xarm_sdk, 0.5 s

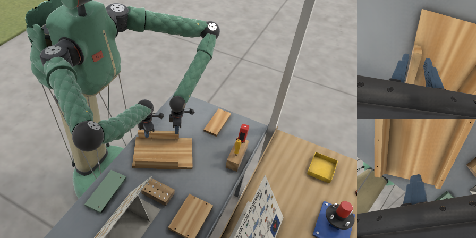R 486 -107 167, 0 1 -100, 83 -55 -1, 0. L 579 67 100, 0 0 -100, 48 -88 0, 32. Base. Camera 1258 -1174 1612, -34 62 -71, 87 49 2
right.set_servo_cartesian([485.6, -107.2, 167.1, -179.7, -0.2, 56.6])
right.set_gripper_position(0)
left.set_servo_cartesian([579.3, 66.9, 99.9, -179.9, -0.1, 28.6])
left.set_gripper_position(244)
base.move(0.0, 0.0, 0.0)

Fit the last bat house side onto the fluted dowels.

right.set_servo_cartesian([451.6, -59.1, 144.8, -179.9, -0.2, 95.6])
left.set_servo_cartesian([579.9, 67.9, 99.8, -179.9, -0.1, 28.6])
base.move(-0.1, -0.1, 0.0)
